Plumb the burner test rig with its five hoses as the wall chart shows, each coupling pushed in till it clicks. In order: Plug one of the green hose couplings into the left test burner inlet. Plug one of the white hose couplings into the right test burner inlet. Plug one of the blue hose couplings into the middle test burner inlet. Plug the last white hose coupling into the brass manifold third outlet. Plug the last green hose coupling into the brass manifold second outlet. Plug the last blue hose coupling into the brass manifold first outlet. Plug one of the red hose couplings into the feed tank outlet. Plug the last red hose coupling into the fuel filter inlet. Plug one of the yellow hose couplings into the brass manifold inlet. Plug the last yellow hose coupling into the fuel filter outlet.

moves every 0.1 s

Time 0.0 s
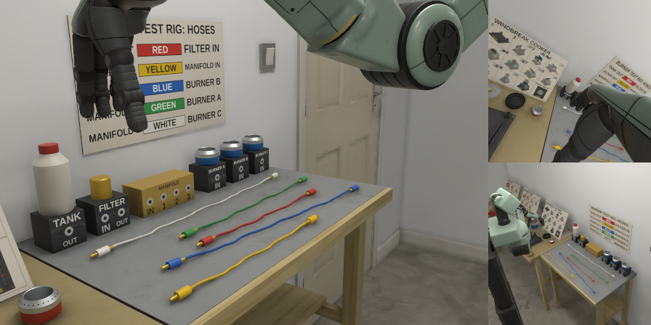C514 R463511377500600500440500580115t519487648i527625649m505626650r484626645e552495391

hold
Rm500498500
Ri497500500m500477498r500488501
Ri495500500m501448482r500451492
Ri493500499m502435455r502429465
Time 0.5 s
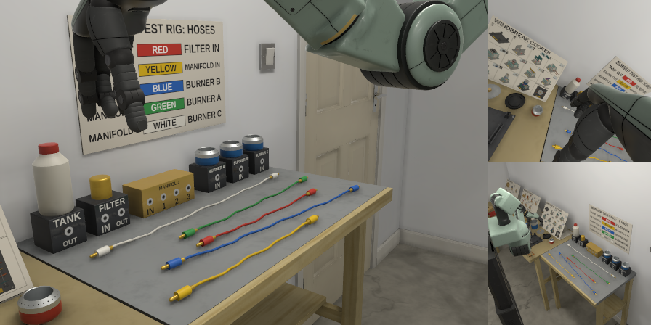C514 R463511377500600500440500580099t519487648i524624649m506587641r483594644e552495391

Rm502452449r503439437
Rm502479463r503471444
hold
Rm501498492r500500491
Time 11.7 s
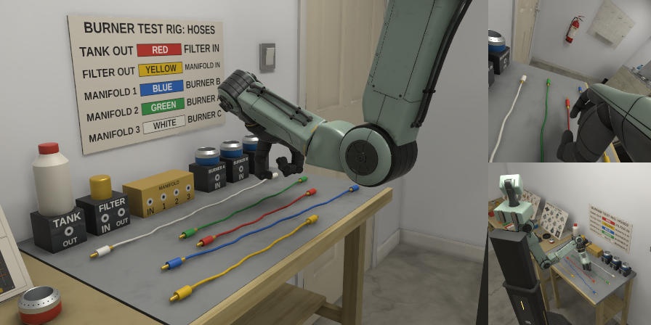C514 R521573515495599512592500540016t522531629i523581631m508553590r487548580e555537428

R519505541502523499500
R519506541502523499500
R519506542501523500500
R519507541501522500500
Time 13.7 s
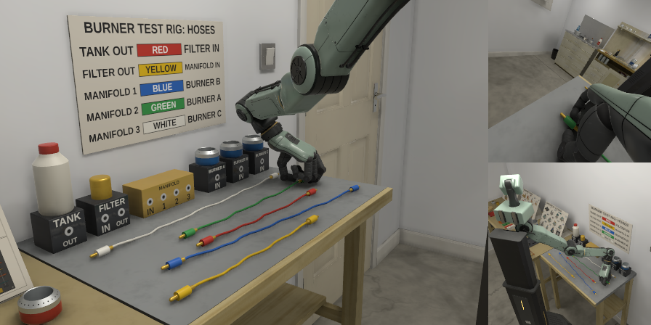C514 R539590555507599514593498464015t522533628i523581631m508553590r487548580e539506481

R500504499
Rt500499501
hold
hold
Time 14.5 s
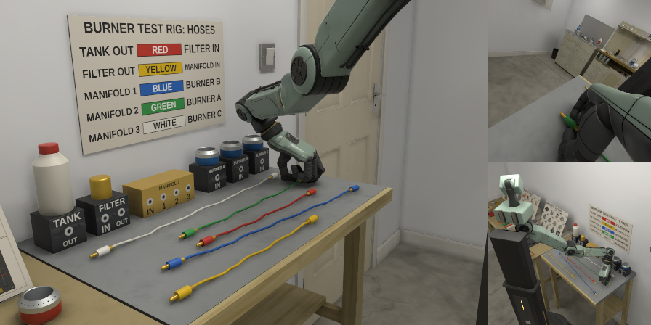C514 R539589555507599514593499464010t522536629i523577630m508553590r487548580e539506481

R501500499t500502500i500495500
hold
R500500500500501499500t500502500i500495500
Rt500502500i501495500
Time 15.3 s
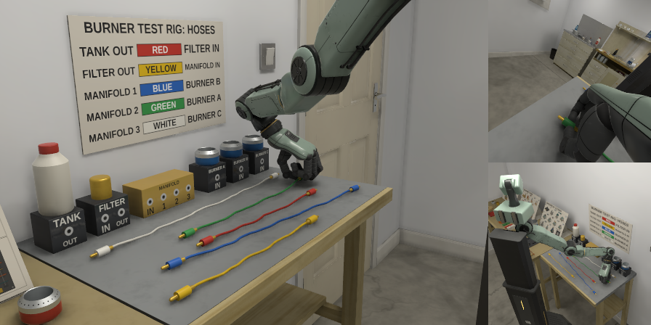C514 R539587555508599514593498462001t522540628i525568629m508553588r487549578e539506480

R497480497500497500500t503524486i504479486
R493479493499493500500t505525486i505478486m500500496r500500497
R491479490500490500500t505524487m500500496r500500497
R488483486500486500500m500500496r500500497
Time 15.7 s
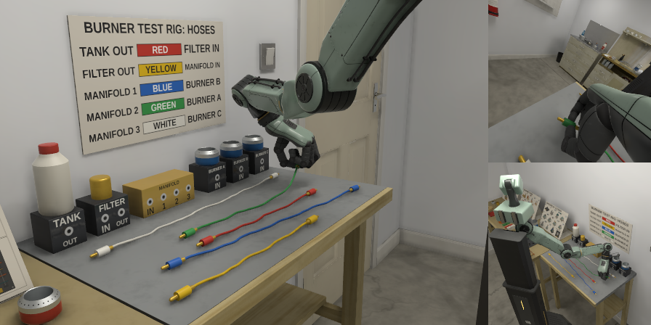C514 R536578552506599515596499473000t521542627i525567629m508553583r487549574e540514473

R484489481500482500500m500500496r500501497
R482493478500479500500m500500496r500501497
R480496475500476500500
R478498475500475500500m500500497r500501497
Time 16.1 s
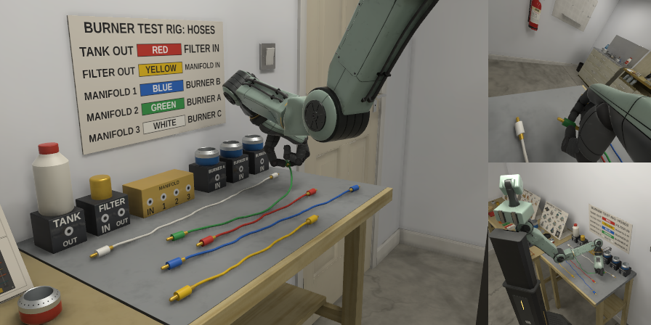C514 R527575542500599516600499507000t520542627i525567630m508553579r487550571e543525457

R478500475500474500500
R478501475500474501500m500501498r500501498
R478501476500475501500
R478502477500475500500t506524487m500501499r500501499
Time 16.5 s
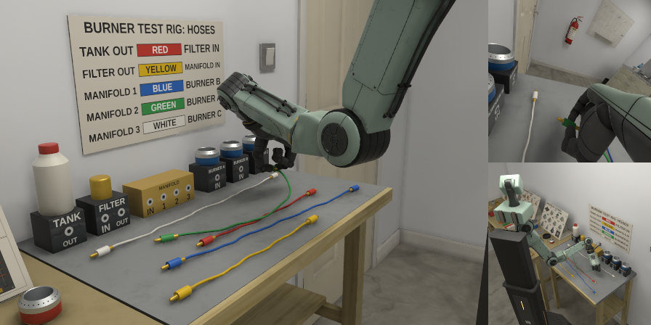C514 R517575531494599514590499544000t520542627i525567630m508554576r486551568e548533441

R478504477500475500500
R479507479499477501500
R480510483499481501500
R483511489500486501500
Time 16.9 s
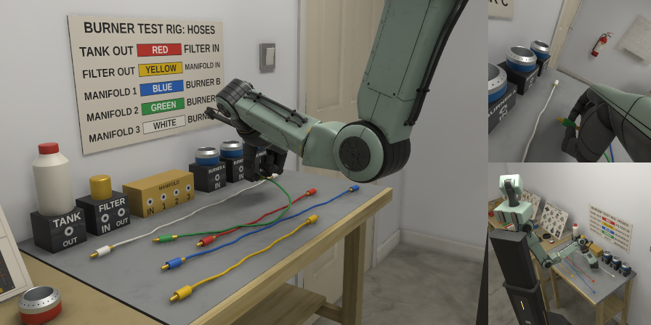C514 R508578523490599511571500571000t520542627i525567630m508554576r486551568e553536431

R488511496500492501500
R494509500500497501500
R497504501
R499501500
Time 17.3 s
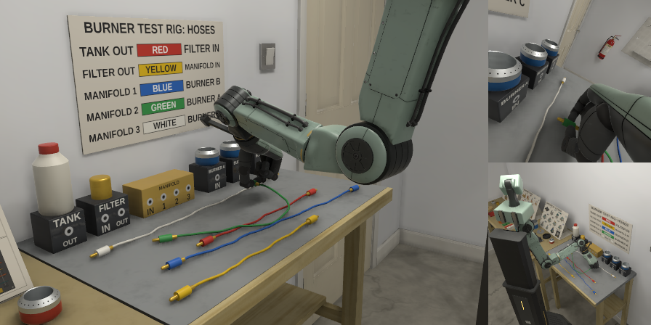C514 R505581523488599510567500574000t520542627i525567630m508554576r486551568e554537430

R500500500500500500500
hold
R498500502
R494501506
R487502511
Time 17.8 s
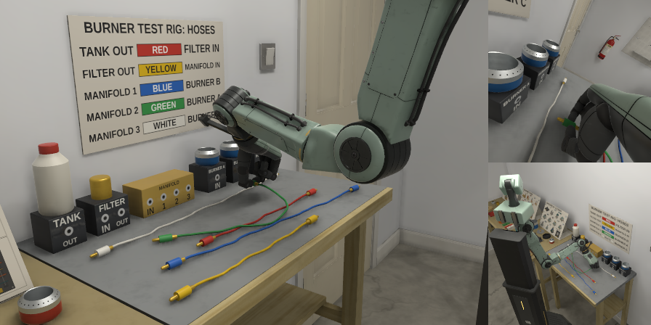C514 R504581524488599510567500574000t520542627i525567630m508554576r486551568e553536431

R479503517500501499500
R475503520t507524487i505478486
R475502519500501500500
R479500516
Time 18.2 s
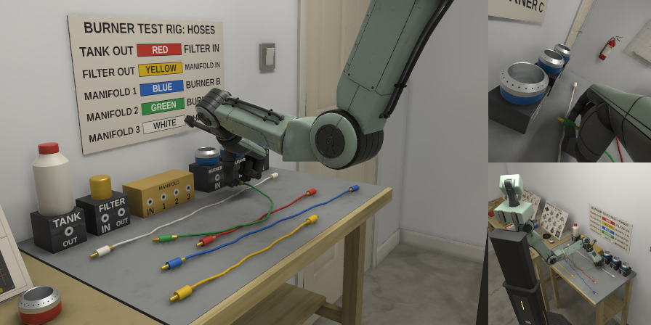C514 R494583532490599510568500573000t521542627i525567630m508554576r486551568e543532440

R485499512
R491499507
R494499504
R496499502
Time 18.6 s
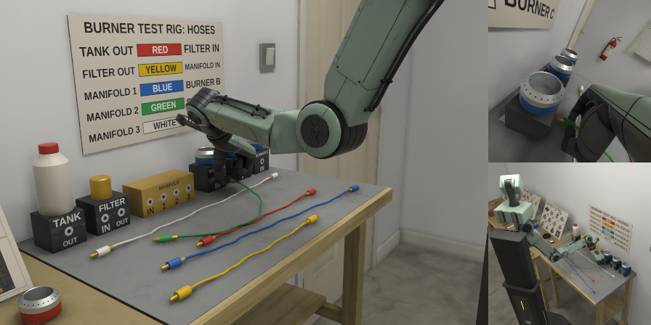C514 R489583536489599510568500573000t521542627i525567630m508554576r486551568e538529444

hold
R500500500
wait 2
R500500501
R498500502500499500500
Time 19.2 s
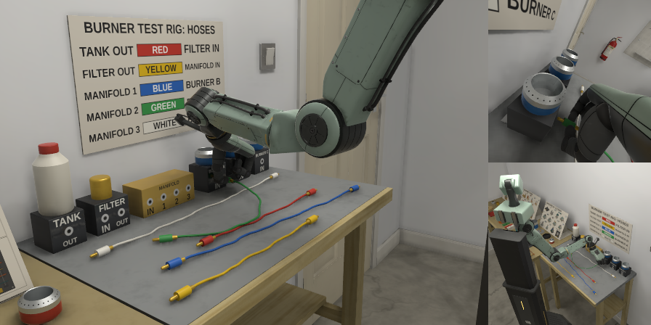C514 R488583536489599510568500573000t521542627i525567630m508554576r486551568e538529444

R497500503
R496500503500499500500
R496500503
R495500503
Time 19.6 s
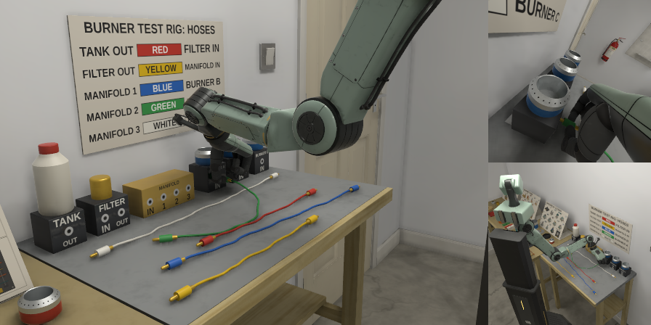C514 R487583537489599510567500574000t521542627i525567630m508554576r486551568e537528446

R496500503
R497499503t508524486
hold
hold
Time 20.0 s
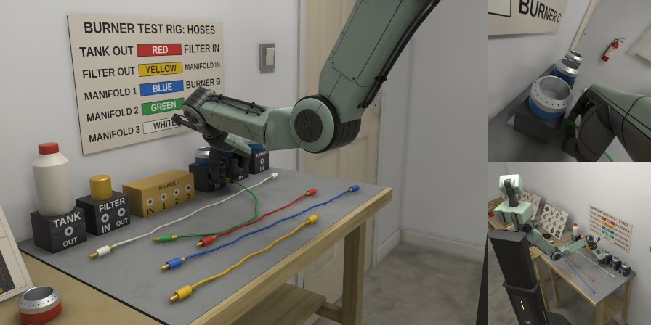C514 R486583538489599510567500574000t521542627i525567630m508554576r486551568e536527446

R497500502
R496500503500501500500
R495499504
R495499504500502500500
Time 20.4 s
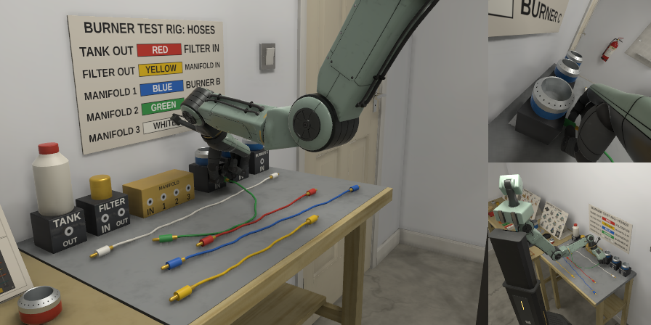C514 R485583538489599510568500574000t521542627i525567630m508554576r486551568e535527447

R494499505
R492499505500501500500
R491499506
R491499507
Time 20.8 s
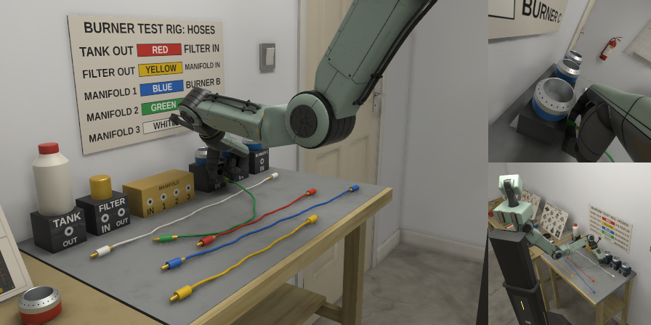C514 R485583539490599510569500572000t520542627i525568630m508554576r486551568e534525448

R490499508t505523487i505477485
hold
hold
hold
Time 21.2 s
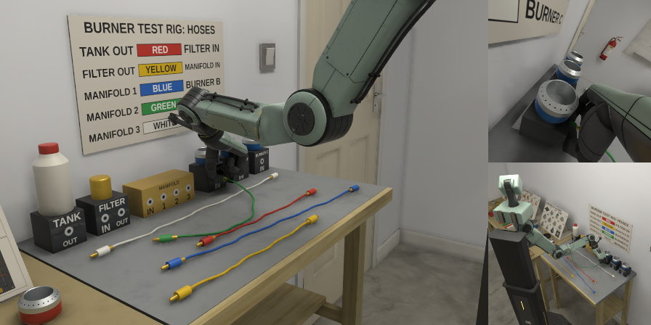C514 R484583540489599510570500572000t518542627i525568630m508554576r486551568e533525449

R496500502500500500500t504512494i503488493
R499499500t501500500i500499500
R499500500t500499500i499500500
R499499500i498500500
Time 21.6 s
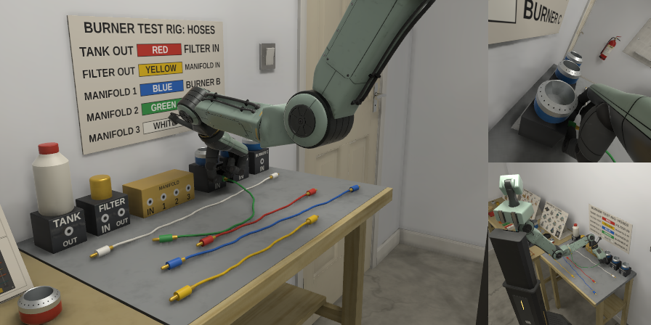C514 R484583540489599511570500572001t519541627i526569631m508554576r486551568e533525448

R503494497t500500499i499500499
R509487494t500499499i500500499
R520479494500505500500t500495500i499505499m500500501r500500501
R529475497500510500500t502492501i499510500m500499506r500498505
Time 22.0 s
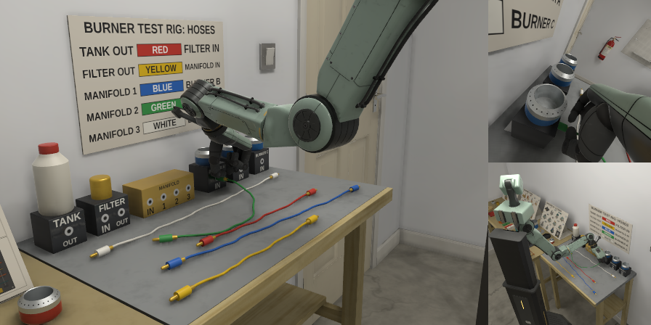C514 R488577538489599511572500570004t519539626i524570630m508554576r486551568e536527446

R533482508499516500500t503489502i499512501m500498509r500499506
R532491520499521501500t503491502i499510500m500498509r500499506
R529497526499524501500t502495501i499506500m500500507r500499506
R528499527499524500500t501499500m500501505r500499506
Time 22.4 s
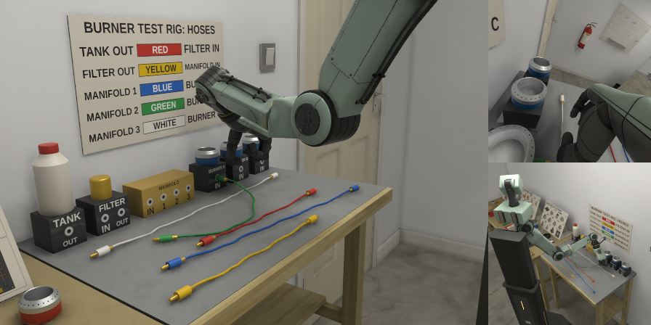C514 R502572545491599513589502546020t522528629i523583630m508552586r487550575e537524453

R529498527500524500500r500499504
R528498525500523500500
R525498522500521500500
R521498520500517500500r500500501
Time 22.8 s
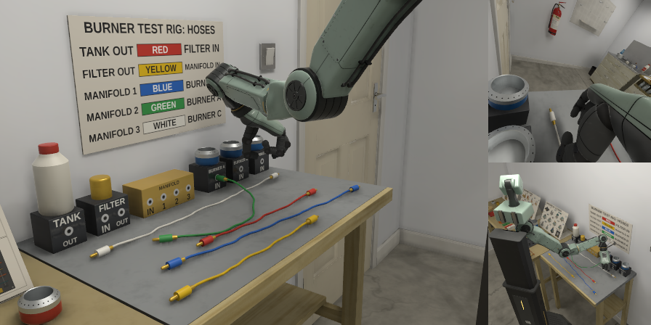C514 R515571556495599515599503512021t522528628i523584630m508553589r487549579e534515467

R515499514500512500500
R509499508500508500500
R504499503
hold
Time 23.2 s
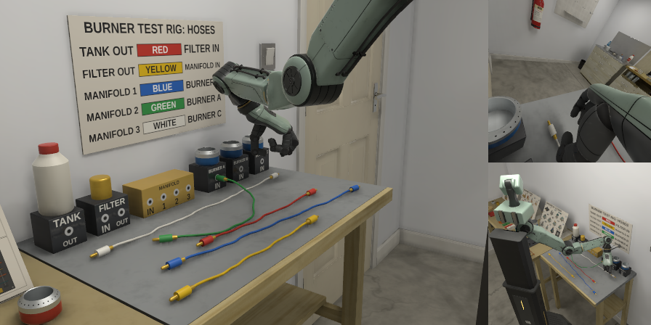C514 R519571560497599515600503499021t522528628i523584630m508553589r487549580e534510473

hold
R500502500
R500509500e500509500
R500517500e500517500
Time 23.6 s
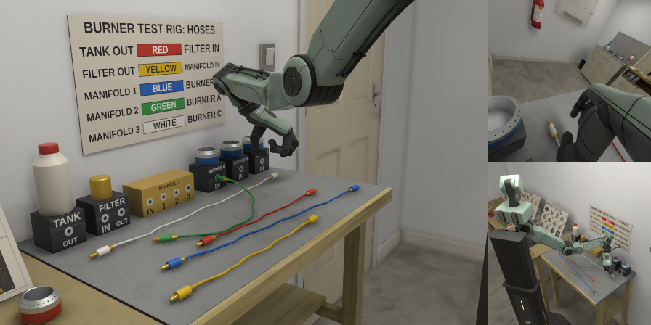C514 R519573560497599516600503499021t522528628i523584630m508553589r487549580e534512473

R500521500e500520500
R500520500e500519501
R500515500e500519500
R500507500e500512500
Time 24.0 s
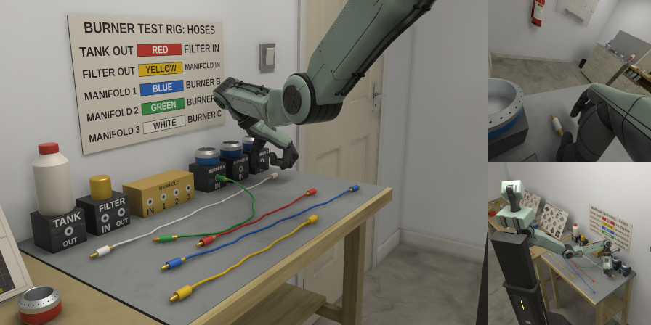C514 R519582560497599516600503500021t522528628i523584630m508553589r487549580e534520473

hold
hold
hold
hold
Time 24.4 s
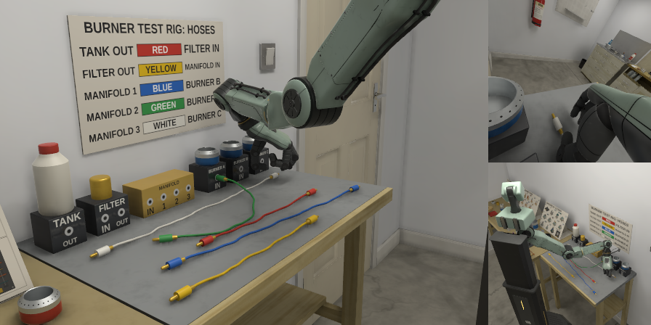C514 R519582560497599516600503500021t522528628i523584630m508553589r487549580e534521473

R500503505500501499500i500501500
R501506509500501498500
R501511511500500497500
R501516511500499497500
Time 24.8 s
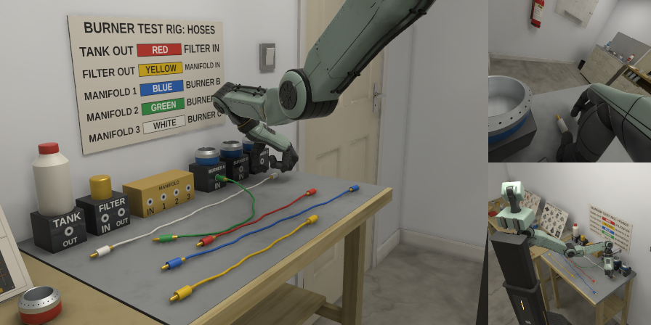C514 R520585564500599515600500499021t522528628i523585630m508553589r487549580e532517478

R500515506
R500511501
R500506499
R500503500
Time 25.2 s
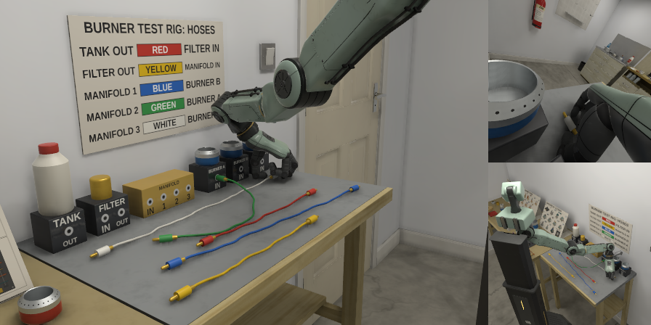C514 R520590565502599515600498499021t522528628i523585630m508553589r487549580e530512481

Rt500499501
hold
hold
R500501500500501500500t500502501i500497500
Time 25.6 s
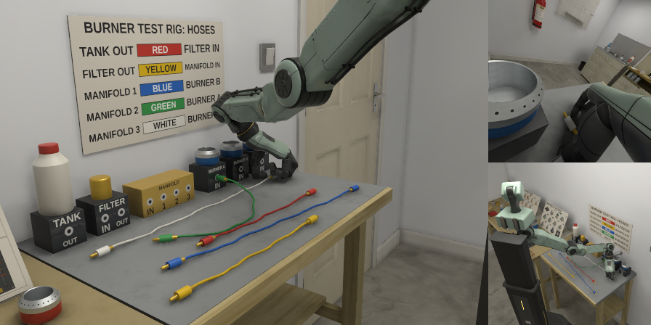C514 R520590565501599516600499500021t522529628i523585630m508553589r487549580e530512481

R500500499t500504501i500496501
Ri500495501
R501500500500501499500i500495500
Rt500502500i501495500
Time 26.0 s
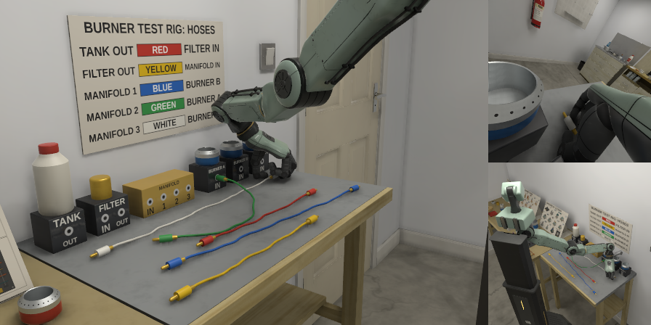C514 R520589565502599516600499498015t522532629i523580631m508553589r487549580e530512481

Rt500502500i501495500
R500500500500501500500t500502500i500495500
Rt500503500i500495500
Rt500504500i500495500
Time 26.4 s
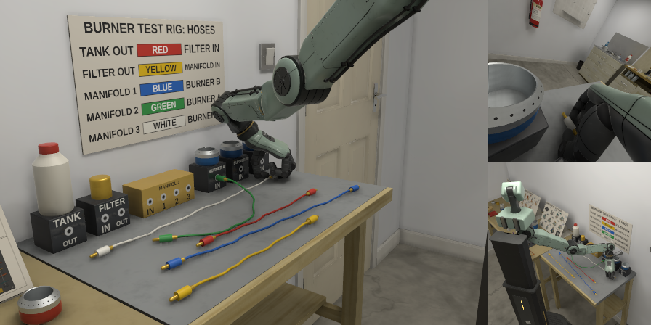C514 R520589565502599516600498497010t522534629i524574631m508553589r487549580e530511481

Rt500504500i501495500
R500500500500501500500t500504500i501494500
Rt501503498i501496497r500500499
Rt502513494i503488492m500500497r500500497
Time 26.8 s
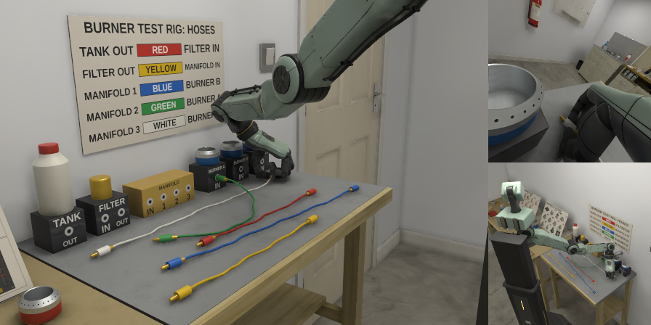C514 R520589565502599516600498496004t522538629i524569631m508553589r487549580e530510482

R500499499500501500500t503521488i504480486m500500496r500500496
R500492499t503523488i504480487
R500483500500499500500t503524488i503479487m500500496r500500497
R502479500500495500500m500500496r500500497
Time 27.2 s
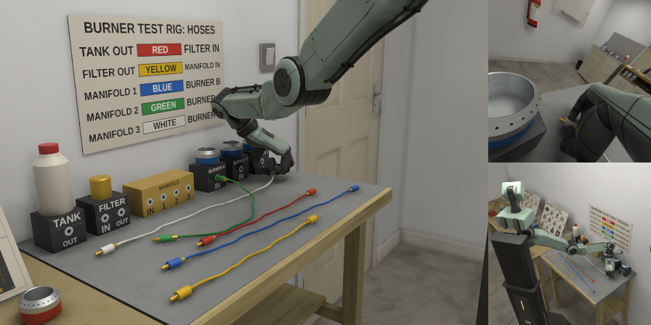C514 R520586565502599516600498496000t521541627i525567629m508553585r487549576e530512481

R505477501500492500500t505523488r500500497
R508479501500490500500i504478486m500500496r500501497
R510486501500484500500r500501497
R513495501500478500500m500500496r500501497
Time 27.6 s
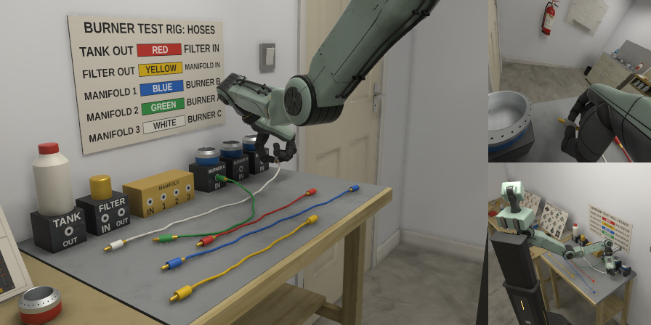C514 R523577566499599516599499513000t521541627i525567630m508553580r487550572e536522474

R516500501500475500500
R517501502500474500500i504478485m500501497r500501497
R515503503500473500500
R513504504500473501500
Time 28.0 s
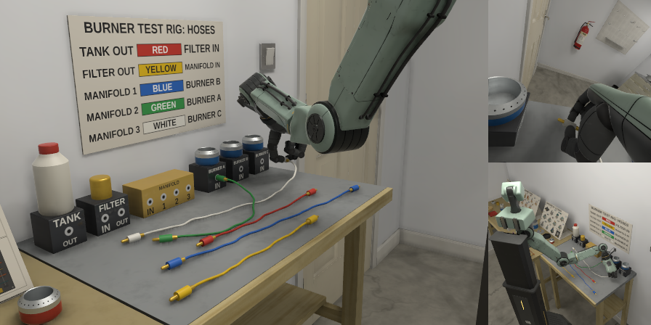C514 R529578567493599513586500551000t521541627i525567630m508554576r486551568e546533463

R504506509500477501500
R493508516501482500500
R486508517501489500500
R484507514500495501500
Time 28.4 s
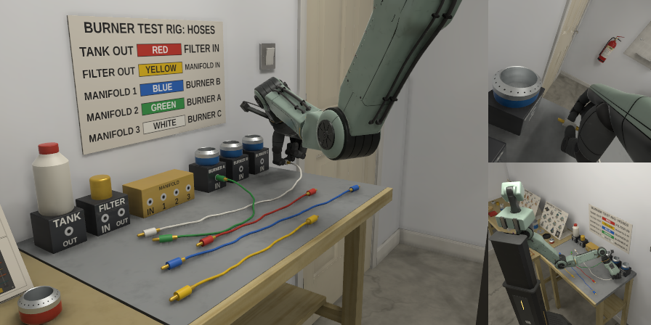C514 R528581572489599510569500573000t521541627i525567630m508554576r487551568e549535462

R486504511
R490502507501500500500
R494501504
R496501503
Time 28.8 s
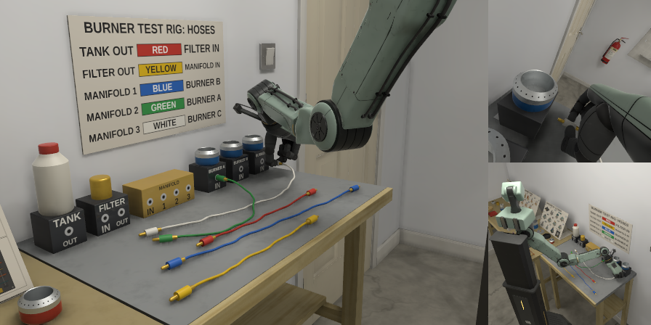C514 R523582576489599510568500574000t521541627i525567630m508554576r486551568e547532466

hold
hold
hold
R497501502
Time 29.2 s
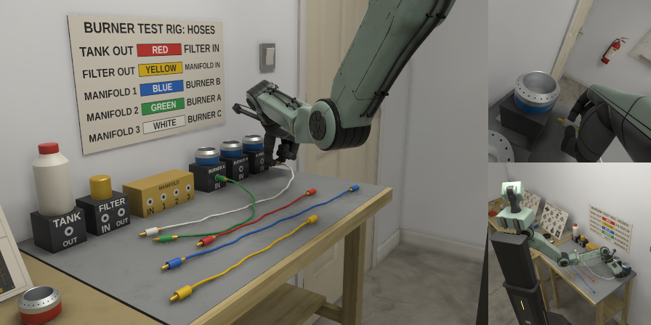C514 R523582576489599510568500574000t521541627i525567630m508554576r486551568e547531466

R494501504501500501500
R492500505t507523487r500501499
R492501506501500501500
R492500506
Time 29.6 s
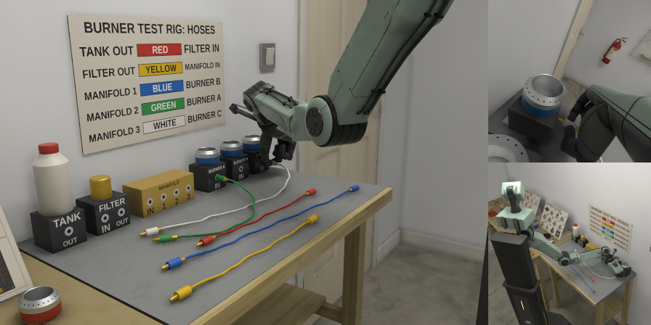C514 R519583579488599512568500573000t522541627i525567630m508554576r486552567e545529468

R493499505
R495500504
R496499503
hold
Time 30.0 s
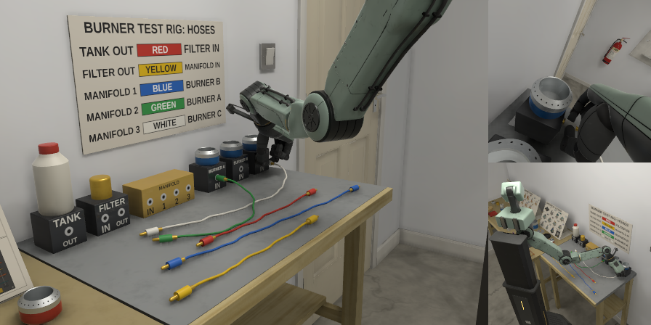C514 R517583580487599512568500574000t522541627i525567630m508554576r486552567e543528470

hold
hold
R497499503
R495499504500501500500
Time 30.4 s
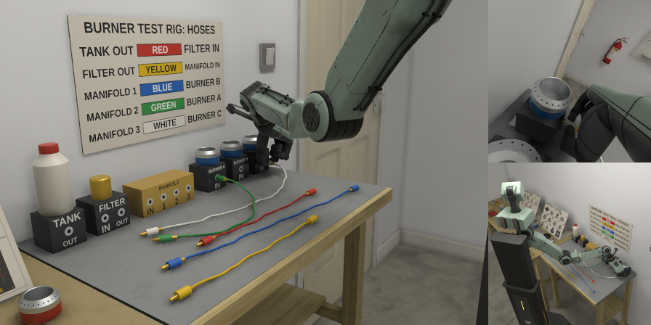C514 R517583580487598512568500574000t522541627i525567630m508554576r486552567e543528470

R494499505
R494499505500501500500
R493499505
R491499506500501500500
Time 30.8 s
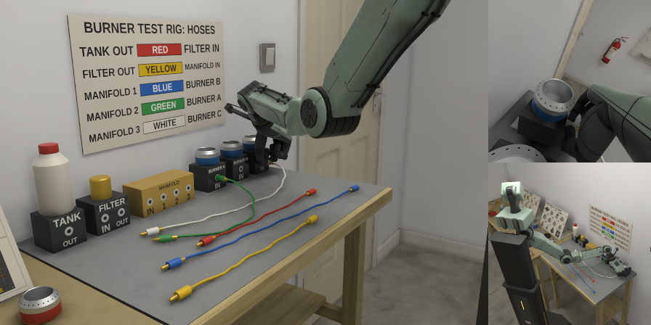C514 R516583581488599512569500572000t521541627i525567630m508554576r486552567e542526472

R490499507
R490499507t505522487
hold
hold
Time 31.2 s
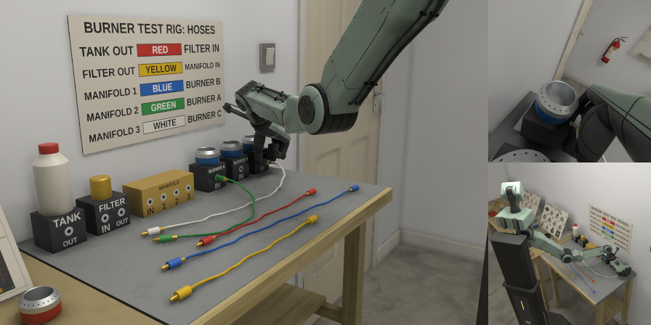C514 R515583582488599512570500572000t520542627i525567630m508554576r486552567e541525473

R496499502t504517491i503482489
R499499500t501506498i501493497
R499500500t500499500i499500500
R499499499i499500500
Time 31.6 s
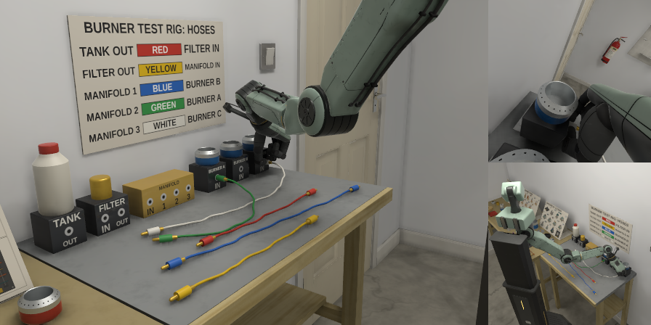C514 R515582582487598512570500572002t519540628i524569631m508554576r486552567e542526472

R503494496t500499499i500500499
R509487491500500500500i500500499
R520481483500504500500t500497500i500502499
R529479474500508500500t501493501i499508500m500499504r500499504
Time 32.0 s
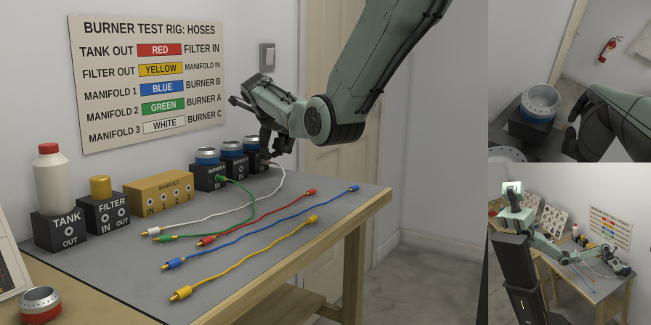C514 R521576576488598513572500569004t519539627i524570630m508554576r486552567e544529468

R534485469501513501500t502490502i499511500m500500507r500498506
R535493466501517501500t502489502i498512500m500500507r500499506
R535499464501519500500t502493501i499508500m500500507r500499507
R535502464501520500500t501498500m500499506r500499506
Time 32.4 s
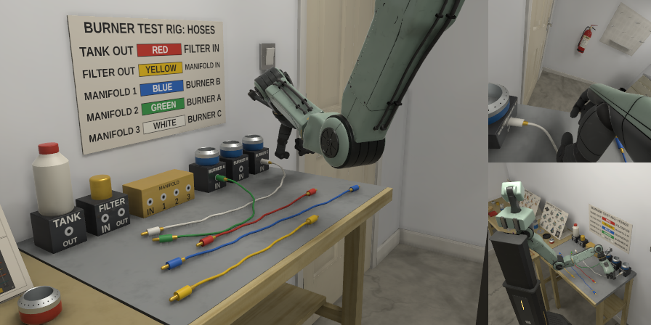C514 R537573561490598519587500549022t522527629i523583630m508553585r487550575e551538457

R535504464501520500500m500499505r500498505
R535505465501521500500r500499503
R535506465502521500500
R534506465503521500500m500500501
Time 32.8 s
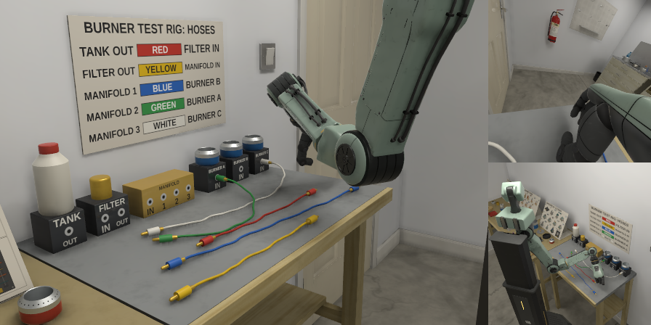C514 R552575546495597525598500520021t522528628i523584630m508552589r487548579e556543447

R534507464502520499500
R534508465502520499500
R531510469502519499500
R527511473500516499500
